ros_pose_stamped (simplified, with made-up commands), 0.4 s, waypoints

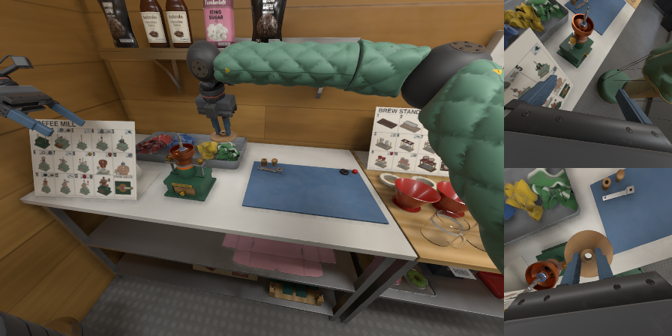R 651 240 259, 25 -3 -97, -8 -100 1, 27. L 470 635 311, 19 -67 -72, -89 -42 15, 110. Camera 144 26 487, 80 18 -58, 22 -98 0
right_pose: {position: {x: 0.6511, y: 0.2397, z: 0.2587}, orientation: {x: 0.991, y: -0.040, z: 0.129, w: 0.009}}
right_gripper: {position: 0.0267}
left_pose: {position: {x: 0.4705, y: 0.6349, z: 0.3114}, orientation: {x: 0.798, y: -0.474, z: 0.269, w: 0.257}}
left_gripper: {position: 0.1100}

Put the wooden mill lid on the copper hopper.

right_pose: {position: {x: 0.6196, y: 0.3715, z: 0.2862}, orientation: {x: 0.991, y: 0.013, z: 0.133, w: 0.002}}
right_gripper: {position: 0.0152}
left_pose: {position: {x: 0.4702, y: 0.6352, z: 0.3112}, orientation: {x: 0.798, y: -0.474, z: 0.270, w: 0.257}}
